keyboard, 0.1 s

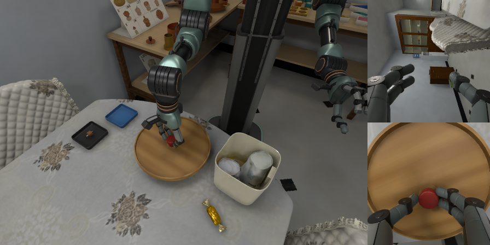R -49 530 399, 0 100 0, -61 0 79, 30, tips 0 -25 145, 12 20 146, -12 23 147. L 454 401 368, -19 3 -98, 1 100 3, 61, tips 0 45 146, 12 -33 147, -12 -32 147. Base. Camera 611, -1 75 66, 100 1 0

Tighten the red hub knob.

R> r4 z11 thumb 0 -6 0 index 0 7 0 middle 0 5 0 L> x1
